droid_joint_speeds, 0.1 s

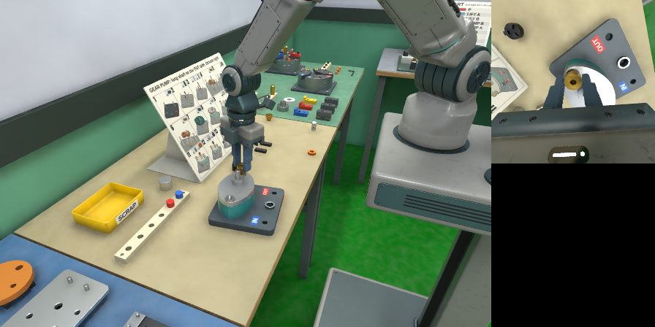R joints -53 46 -40 116 51 37 92, 482 163 99, 0 0 -100, -92 39 0, 27. Torso joints 615. Base. Camera 177 831 550, 34 -78 -52, -92 -40 0

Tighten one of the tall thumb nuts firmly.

[-0.03, 0.01, -0.01, 0.00, 0.01, 0.01, 0.01, 0.84, 0.000, 0.000, 0.000, 0.00]
